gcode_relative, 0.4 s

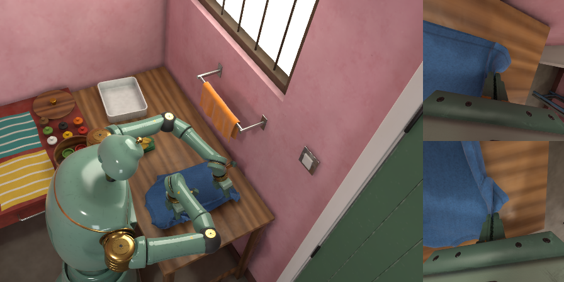R 374 -14 72, 4 -18 -98, 20 -96 18, 3. L 629 48 56, 26 -26 -93, 18 -93 31, 3. Base. Camera 78 -835 1672, 28 57 -77, 95 -30 12

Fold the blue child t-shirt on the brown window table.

T1 G91 G1 X-5.7 Y26.1 Z5.0 A-4.1 B-1.0 C0.0 S0.1
T2 G91 G1 X-4.1 Y20.9 Z4.3 A-7.9 B-1.6 C-0.2 S0.0
